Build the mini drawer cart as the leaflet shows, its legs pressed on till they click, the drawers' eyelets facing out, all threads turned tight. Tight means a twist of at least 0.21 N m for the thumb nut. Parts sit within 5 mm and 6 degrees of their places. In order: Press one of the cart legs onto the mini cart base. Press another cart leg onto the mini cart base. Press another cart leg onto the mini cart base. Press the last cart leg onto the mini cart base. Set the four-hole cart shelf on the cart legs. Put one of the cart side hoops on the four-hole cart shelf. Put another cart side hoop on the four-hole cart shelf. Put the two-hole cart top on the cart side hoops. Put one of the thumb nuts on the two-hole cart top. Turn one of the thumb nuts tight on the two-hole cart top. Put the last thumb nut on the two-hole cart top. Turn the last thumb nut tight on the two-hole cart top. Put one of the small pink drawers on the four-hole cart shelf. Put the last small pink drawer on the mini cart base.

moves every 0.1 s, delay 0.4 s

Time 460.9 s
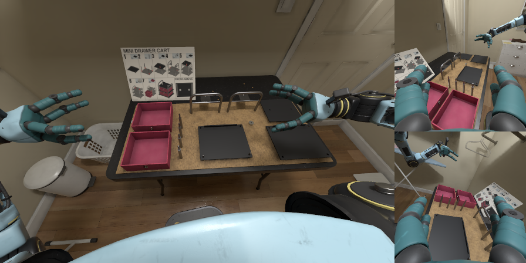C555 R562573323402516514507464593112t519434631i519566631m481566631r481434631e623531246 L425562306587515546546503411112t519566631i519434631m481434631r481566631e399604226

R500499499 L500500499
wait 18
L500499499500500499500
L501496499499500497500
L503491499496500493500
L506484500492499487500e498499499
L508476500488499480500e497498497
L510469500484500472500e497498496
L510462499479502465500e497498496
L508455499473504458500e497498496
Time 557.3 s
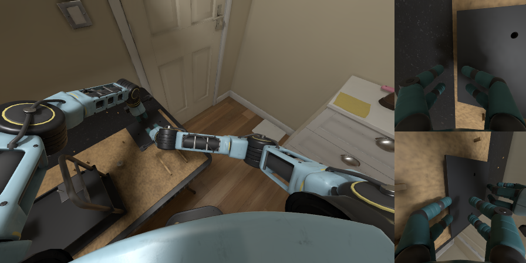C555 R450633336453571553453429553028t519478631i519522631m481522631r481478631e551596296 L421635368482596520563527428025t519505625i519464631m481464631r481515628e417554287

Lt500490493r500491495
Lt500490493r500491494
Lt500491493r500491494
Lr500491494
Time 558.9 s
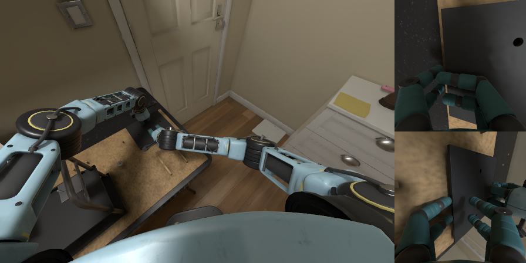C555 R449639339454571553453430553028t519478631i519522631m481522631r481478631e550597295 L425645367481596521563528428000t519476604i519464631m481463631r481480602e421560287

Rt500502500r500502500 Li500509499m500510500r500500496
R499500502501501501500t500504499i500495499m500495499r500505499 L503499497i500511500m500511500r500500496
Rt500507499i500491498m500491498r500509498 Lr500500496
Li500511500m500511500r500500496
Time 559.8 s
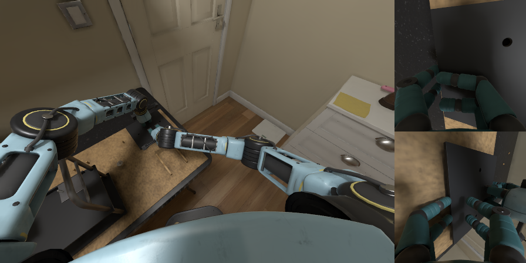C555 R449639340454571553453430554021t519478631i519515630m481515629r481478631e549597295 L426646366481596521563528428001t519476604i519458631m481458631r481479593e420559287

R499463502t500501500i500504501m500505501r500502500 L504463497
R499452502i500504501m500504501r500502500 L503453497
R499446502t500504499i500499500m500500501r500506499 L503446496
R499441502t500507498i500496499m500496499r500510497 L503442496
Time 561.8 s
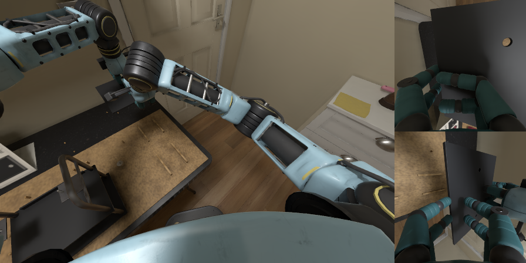C555 R449571340454572553453430554020t519477630i519514629m481514629r481478630e540570309 L426578366481596521564528428001t519476604i519458632m481458632r481479591e414526280

Rt500505499i500499500m500499500r500508498
B500501501
B497507508
B491517523
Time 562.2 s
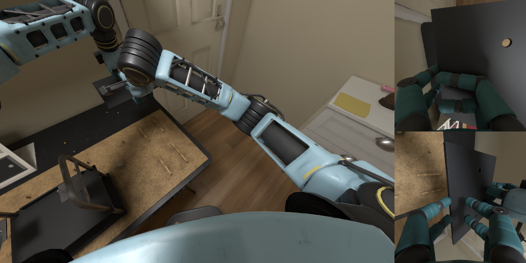C555 R449569340454571553453430554021t519477630i519514629m481514629r481477630e540569309 L426576365481596521563528428001t519476604i519458632m481458632r481479591e414526280

B484530540
B477540554
B473548564
L500498494 B470552570
B469554571
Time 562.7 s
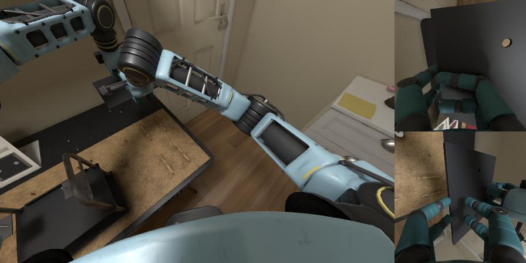C555 R448569339454571553454430554020t519477630i519513629m481513629r481477630e534569307 L426576365481596521563528428002t519476604i519458632m481458632r481479591e409525275

B471551568
B475545561
B479536549
Rr500507499 B485526534
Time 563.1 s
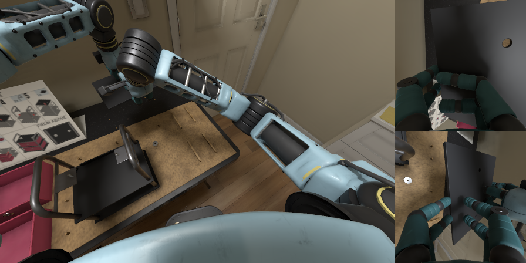C555 R449569340454571553453430554020t519477630i519513629m481513629r481478630e536569308 L426576365481596521564528428002t519476604i519458632m481458632r481479591e410525275

B493513518
hold
hold
hold
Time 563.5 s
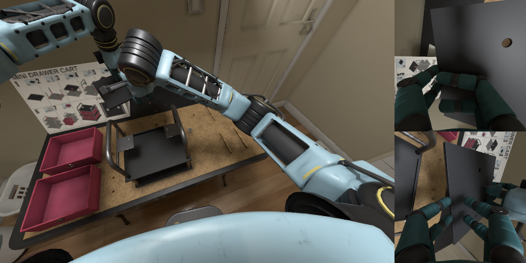C555 R450569340455571553453430554020t519477630i519513629m481513629r481478630e540569310 L427576366482596521564528428002t519476604i519458632m481458632r481479591e415526280

hold
hold
hold
hold
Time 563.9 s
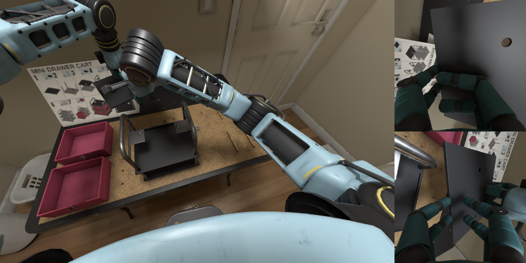C555 R449569340454571553454430554020t519477630i519513629m481513629r481477630e540569309 L427576366481596521563528428002t519476604i519458632m481458632r481479591e414526280

hold
hold
hold
hold
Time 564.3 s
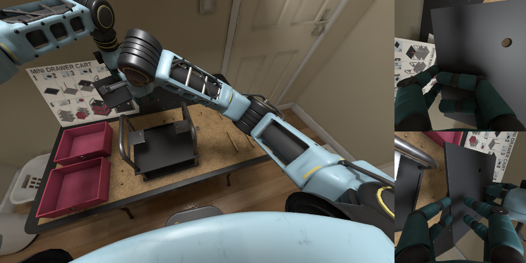C555 R449569340454571553453430554020t519477630i519513629m481513629r481477630e540569310 L426576366481596521563528428002t519476604i519458632m481458632r481479591e414526281

R504495494501502501500 L509494491500502500500
R509491485501504501500 L517491484500505500500
R516492472501508501500 L527491473500508500500
R520496461501511501500i500501500m500501500 L535494464500511500500
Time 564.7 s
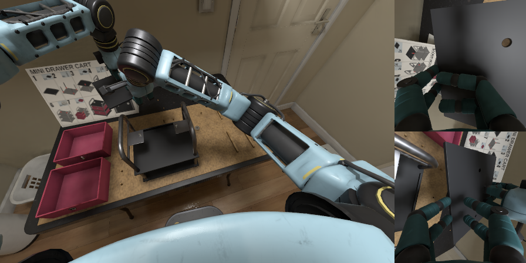C555 R449569340454571553453430554020t519477630i519513629m481513629r481477630e540569309 L426576365481596521563528428002t519476604i519458632m481458632r481479591e414525280

R524500454501514501500t500504500m500502501r500506499 L541498458500513500500
R525503451501514501500t500503500i500502501r500505499e498501499 L544500455500514500500e486488485
R526503450501515500500i500502501m500502501e499491502 L545502454500515500500e489488486
R526503450500515500500i500503501m500502501e501471508 L545502453500515500500
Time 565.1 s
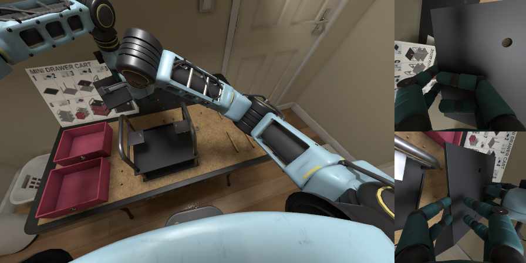C555 R452567334456571555456430556020t519477630i519513629m481513629r481478630e540569309 L431574361482596522560528425002t519475604i519458632m481458632r481479591e410523277

R526503451500515500500t500503499m500503500r500505499e506449513 L545502453499515500500
R526504452500515500500i500502500r500504499e506432512 L544503453499514500500
R526507456500514500500r500505499e503431506 L542505455499514500500
R524511462500513500500t500506499i500497499m500496499r500510498e500439501 L537508459499512500500
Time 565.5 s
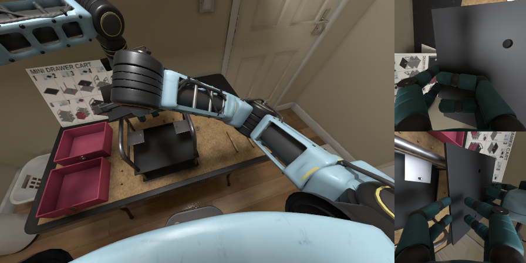C555 R460568319464570561465429561022t519477631i519515630m481515630r481476630e540568310 L443575349485596525548529417001t519475604i519458632m481458632r481479591e406519272

R518516473500510500500e499456498 L528513469499509500500
R511517485m500496499e501470498 L518515480
R506514495e503483499 L510513489499503499500
hold
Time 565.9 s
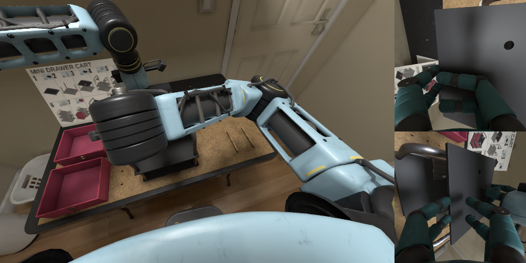C555 R468570304473570566475429565025t519476631i519517630m481517630r481475630e540548312 L456576336489596527535530411000t519475604i519459632m481458632r481479591e405517271

R501503502500501500500 L503503495
hold
hold
hold
